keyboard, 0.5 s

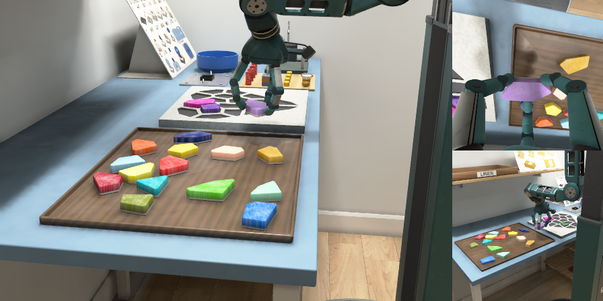R 74 304 1207, -8 100 0, -50 -4 -86, 53, tips 0 -35 152, 29 17 152, -31 18 152. Base. Camera 395, 0 32 95, 100 0 0

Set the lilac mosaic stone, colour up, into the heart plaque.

> a67 r66 w104 i4 q5 l6 x15
